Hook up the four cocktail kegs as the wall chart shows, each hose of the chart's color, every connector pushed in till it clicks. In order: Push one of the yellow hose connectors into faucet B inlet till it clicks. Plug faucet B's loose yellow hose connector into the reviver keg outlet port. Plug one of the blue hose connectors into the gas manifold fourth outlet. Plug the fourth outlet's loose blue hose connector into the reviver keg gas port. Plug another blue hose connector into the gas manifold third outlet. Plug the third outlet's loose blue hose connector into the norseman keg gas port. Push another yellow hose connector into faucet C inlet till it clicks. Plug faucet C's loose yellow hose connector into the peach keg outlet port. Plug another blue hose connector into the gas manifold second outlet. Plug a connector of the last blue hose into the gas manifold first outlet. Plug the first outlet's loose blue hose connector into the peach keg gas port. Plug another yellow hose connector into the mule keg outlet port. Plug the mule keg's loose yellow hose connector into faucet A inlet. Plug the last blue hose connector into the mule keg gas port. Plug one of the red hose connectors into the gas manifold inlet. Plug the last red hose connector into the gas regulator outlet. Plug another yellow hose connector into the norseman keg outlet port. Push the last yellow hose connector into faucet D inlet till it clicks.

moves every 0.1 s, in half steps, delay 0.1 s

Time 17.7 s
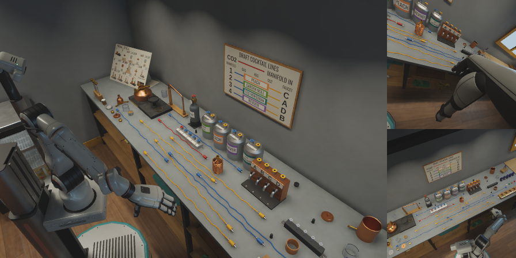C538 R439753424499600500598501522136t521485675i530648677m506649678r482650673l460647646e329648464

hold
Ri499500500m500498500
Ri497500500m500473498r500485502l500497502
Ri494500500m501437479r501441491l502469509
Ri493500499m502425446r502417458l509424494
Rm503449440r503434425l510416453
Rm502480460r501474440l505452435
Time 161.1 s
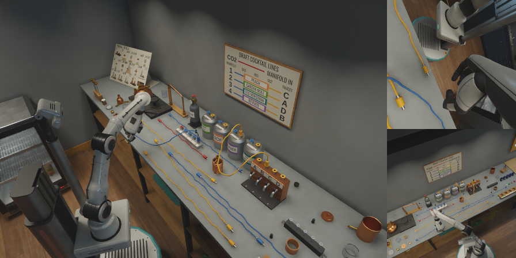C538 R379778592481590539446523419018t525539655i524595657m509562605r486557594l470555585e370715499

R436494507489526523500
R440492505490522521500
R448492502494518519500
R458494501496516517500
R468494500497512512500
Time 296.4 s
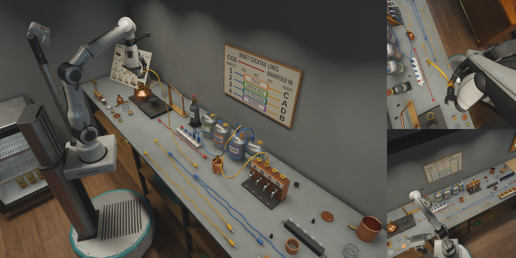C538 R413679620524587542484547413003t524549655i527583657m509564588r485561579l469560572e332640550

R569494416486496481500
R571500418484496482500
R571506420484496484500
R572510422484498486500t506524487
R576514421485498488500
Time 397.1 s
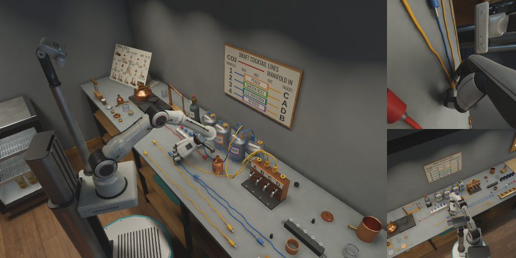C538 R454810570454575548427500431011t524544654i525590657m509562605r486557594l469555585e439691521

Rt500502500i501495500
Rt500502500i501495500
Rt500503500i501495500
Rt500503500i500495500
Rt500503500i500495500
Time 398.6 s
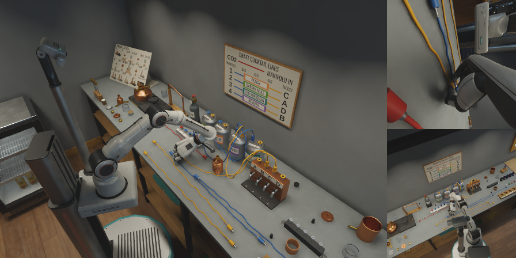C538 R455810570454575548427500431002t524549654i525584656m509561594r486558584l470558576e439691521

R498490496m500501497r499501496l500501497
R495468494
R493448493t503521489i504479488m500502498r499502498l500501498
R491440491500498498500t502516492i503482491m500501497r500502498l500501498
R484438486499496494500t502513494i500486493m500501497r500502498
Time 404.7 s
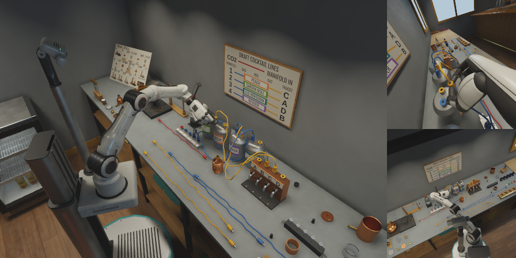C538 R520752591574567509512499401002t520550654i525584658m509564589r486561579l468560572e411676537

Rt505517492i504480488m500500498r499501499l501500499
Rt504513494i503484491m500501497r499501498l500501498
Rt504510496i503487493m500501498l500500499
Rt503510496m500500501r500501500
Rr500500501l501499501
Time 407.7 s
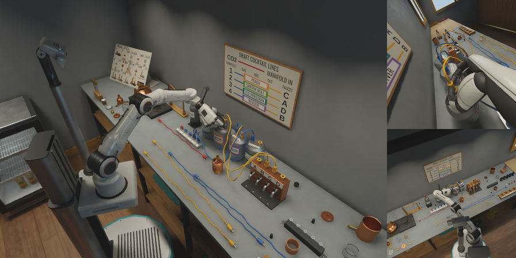C538 R535758591577561518513514402004t522549654i525583657m509565588r485562579l468560572e418681536

Rt503518491i504482489
Rt503521490i503479488m500500501
Rt503522489i502479487
Rt504521490
Ri496481488
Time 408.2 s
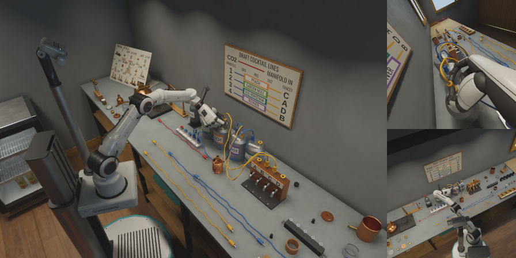C538 R535758591577562518513514402001t520551653i532582657m509564589r485562579l468560572e418681536

Rt506523489i498478486
R500494498t507523489
R500486498
R498484498t507521489i502478485
Rt507517492i502481488m500500499r500501499l500500499
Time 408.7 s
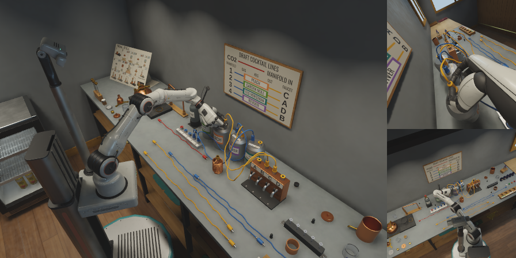C538 R535757591577562518512514402002t520550654i527583658m509564589r485562579l468560572e418681536

Rt506513494i501486491m500501497r500501498l500501498
Rt506511496i503489493m500501498l500501499
Rm500500501r500499500l501500501
Rt502512495i502489494
R498496496498500496500
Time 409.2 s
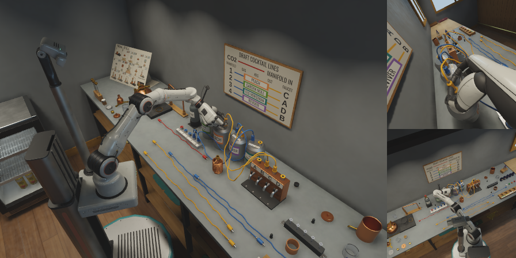C538 R535756591577562518512514402004t523549655i526582657m509565588r486561578l468560571e418681536

R498498496492500487500
R496500498490502479500
R496500500487502475500t502514494i503487493r500500501
R496498500489502477500t502516492i503485491
R498502498t502519491i503483490
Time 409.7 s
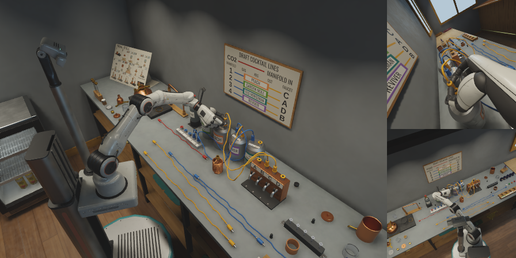C538 R535756591586549513513502401003t523549654i526583657m509565588r486561579l468560572e417685539

R498502498t502517492i503485491r500501499
R500504498500500498500t502512494i503489494m500500499
R498506498t502512495i502489494
Rm500499500
R498498496
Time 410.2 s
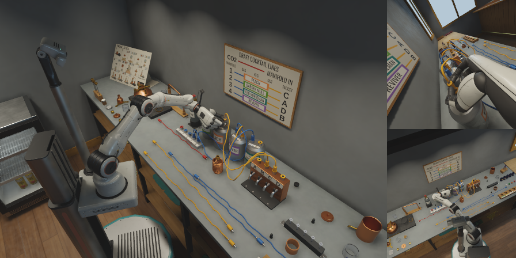C538 R535757591587548512513501401003t522549654i525583657m509564588r486562579l468560572e418687540

hold
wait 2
R500500498
R500502498
hold
hold
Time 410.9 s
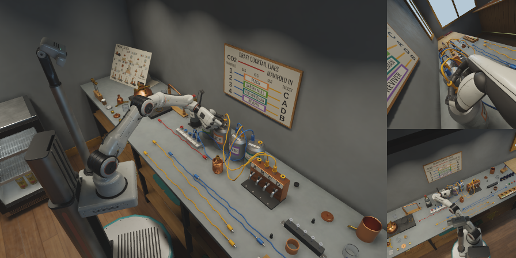C538 R535758591587548512513502401003t522549654i525583657m509564588r486562579l468560572e418687540

R498498498
hold
R498500498t501512494m500500501r500499500
R500506498
R498514498t501513494i503487494
R498514496t501512495i502488494
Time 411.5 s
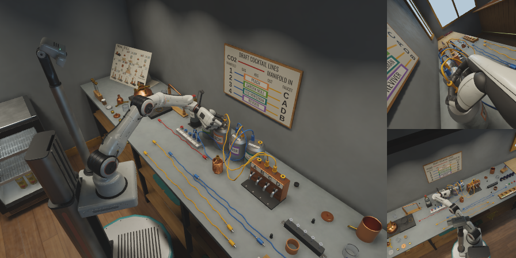C538 R535759591587547512513502401003t522549654i525583657m509564589r486561579l468560572e418687541

R498514496t501514494i502486493
Rt502516492i503484491
Rt502519491i504482490
Rt502521490i504480488
Rt502523488i502478487
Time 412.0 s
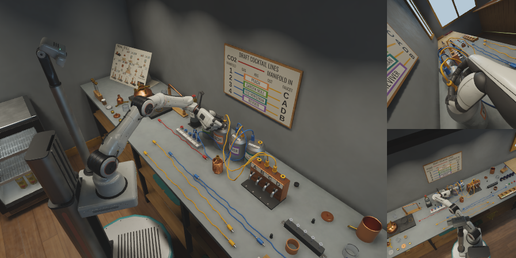C538 R535760591587548512513502401002t523550654i528583657m509564589r486561579l468560572e418688541

Rt503524488i504476486
Rt503521489i504479488
R500500496t500509496i500491495
R500498496t500499500i499500500
Ri499501500
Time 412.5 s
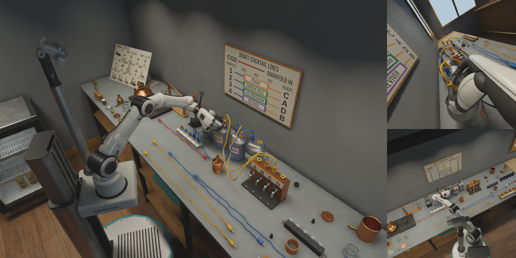C538 R535760592587548512513502401003t522549654i526583657m509564589r486561579l468560572e418688541

Rt500498500i499502500
R502494496494500499500t500498500i500503500
R506490497488500499500t500496500i500504500
R506490497490500499500t500496500
Rt500498500i499503499m500499503r500499502l500499502
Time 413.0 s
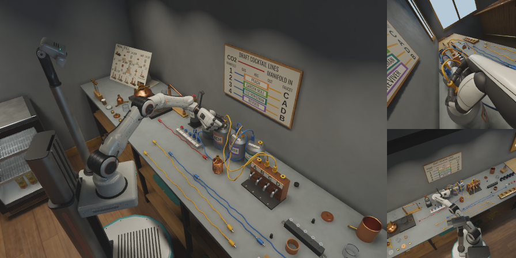C538 R536759591587548509513496401010t522545654i525588657m509564589r486561579l468560572e419690542

Rt501500500m500499508r500498506l500499504
R498498498t502501501i500501500m500499508r500498505l501497508
Rt502503501i500498500m500499513r500497512l502497511
Rt502505500i501495500
Ri501495500l501499504
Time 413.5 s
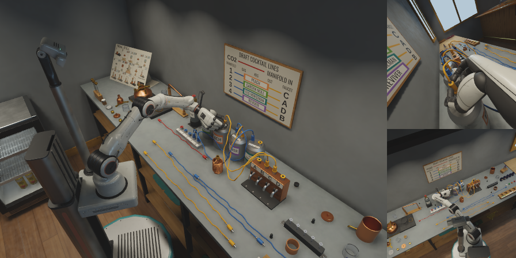C538 R537759591587548509513495401008t524546655i525589657m509561603r486557590l469556583e419690542

Rt500498500i500495500
Ri500498500
Rt501508496i501491495m500500498r500501499l501500499
Rt503522490i504480488m500500496r500501496l501500496
Rt504531483i506472481m500500495r500500496
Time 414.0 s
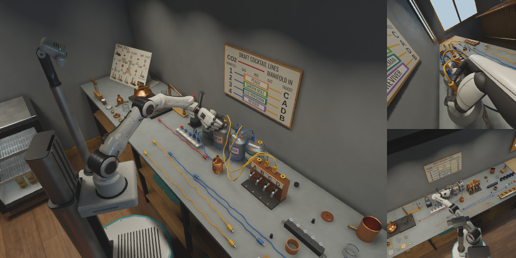C538 R537759591587548509513495401003t524548654i526583656m509561604r486557593l470555584e419690542

Rm500500495r500500496l501501496
Rt504530484i506472482m500500495r500500496l501501496
Rm500500496r500500496
Rm500500496r500501496l500501497
Rm500500496r499501496l500501497
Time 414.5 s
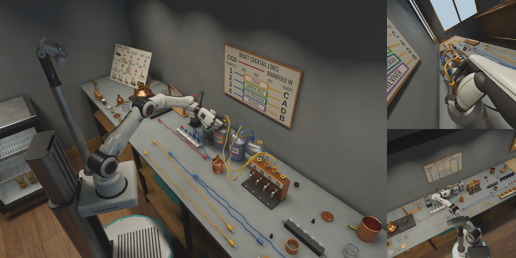C538 R537759591587548509513495401000t524550653i526582655m509561596r486557586l470557577e419690542

Rm500500496r499501496l500501497
Rm500501496l500501497
R498502498r500502498
R496512498m500502498r500502498l500501498
R494522499
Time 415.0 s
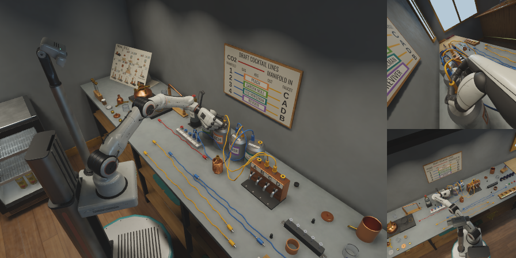C538 R537759591587548509513495401001t524550653i526582655m509563590r486559581l469558573e419690542

R492532499m500501499r499502499
R492542501
R492548503
R492544503
hold
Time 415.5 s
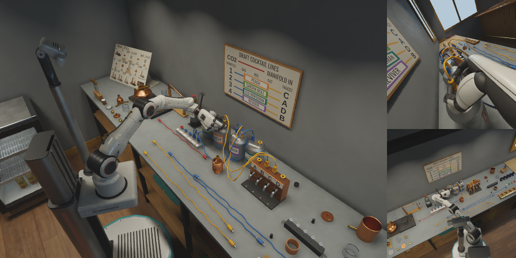C538 R537764592587548509513495401000t528552652i526583656m509564589r485561580l469559572e420694543

hold
R485520496
R489504491
R493486489
R493484491
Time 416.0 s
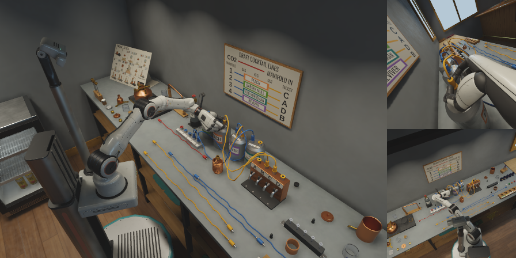C538 R537763592587549509513495401000t528552653i526582656m509564589r485561580l469559572e419692543

R493486495
R494490499
hold
hold
R496496498t503516493i503481490
